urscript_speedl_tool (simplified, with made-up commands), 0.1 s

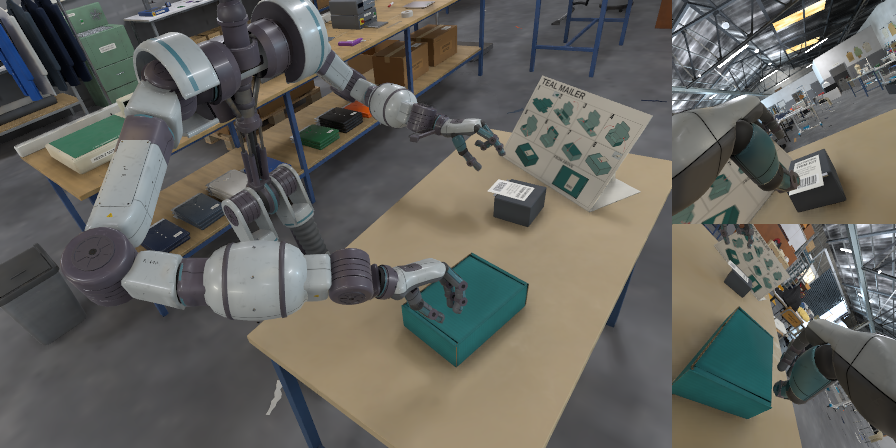R 111 723 618, 42 90 -12, 82 -32 47, 18, tips 22 37 154, 30 76 155, 6 74 155. L 348 702 1162, 50 74 -45, -63 67 39, 45, tips 22 -13 153, 22 -102 155, 9 -54 93. Base. Camera 1673, -10 60 80, 99 17 0

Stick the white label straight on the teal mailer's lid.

right: speedl(in_tool([-0.003, -0.020, -0.007, 0.05, -0.10, -0.34]), a=5)
right: rq_move(238)
right: set_thumb([0.000, 0.012, 0.000])
right: set_index([0.000, -0.017, 0.000])
right: set_middle([0.000, -0.019, 0.000])
left: speedl(in_tool([-0.115, -0.010, -0.001, 0.01, -0.02, -0.04]), a=5)
left: rq_move(170)
left: set_thumb([0.000, 0.000, 0.000])
left: set_index([0.000, 0.012, 0.000])
left: set_middle([0.000, 0.000, 0.000])
set_base([0.000, 0.000, 0.00])
